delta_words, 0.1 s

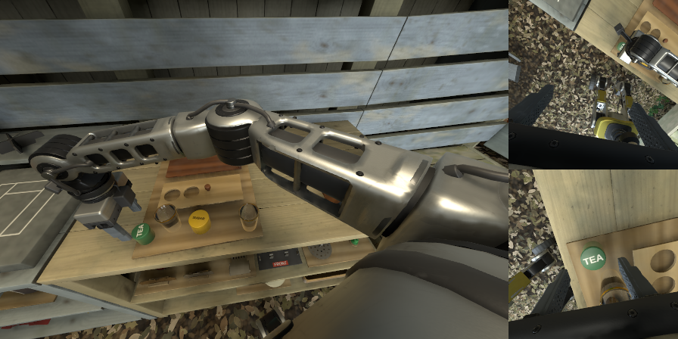R -310 392 219, 1 100 1, -18 0 98, 70. L -379 -11 79, 0 100 0, 88 0 47, 110. Base. Head -28 44. Camera 496, 0 70 72, 100 0 0

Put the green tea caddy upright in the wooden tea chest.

R down 8 tipaway 0 L right 0 B500500500
